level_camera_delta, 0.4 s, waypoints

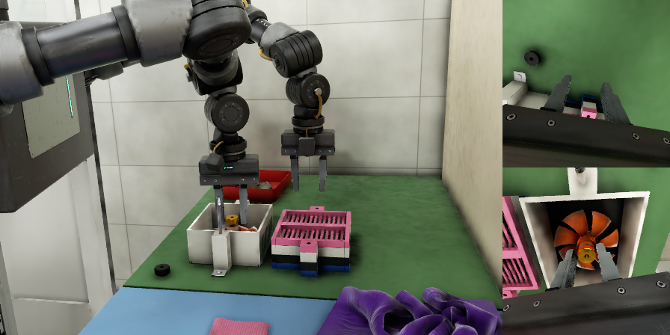R -53 353 925, 0 100 0, -100 0 2, 32. L 111 337 1055, 0 100 0, 98 0 -20, 46. Base. Camera 419, -1 27 96, 100 5 0

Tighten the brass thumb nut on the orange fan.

R500500500500385500500 L500500499500500500500 B500500500
